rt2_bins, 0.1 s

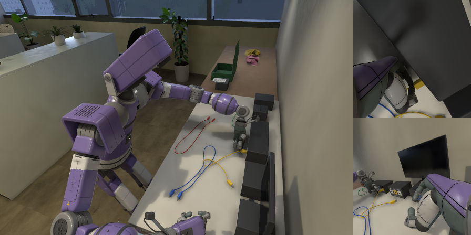R 460 -242 140, -10 79 -60, 94 28 21, 9, tips 17 30 107, 18 64 108, 6 44 74, -10 40 67. L 567 221 36, 0 -94 -34, -1 -34 94, 0, tips 17 -38 106, 19 -53 108, 6 -44 64, -10 -42 58. Base. Camera 571 -613 817, -32 76 -57, 93 36 -6

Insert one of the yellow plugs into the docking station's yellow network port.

0 128 128 128 128 128 128 231 128 128 128 128 128 128 128 128 128 128 128 128 128 128 128 128 128 128 232 128 130 129 128 125 128 128 128 129 128 129 130 128 128 128
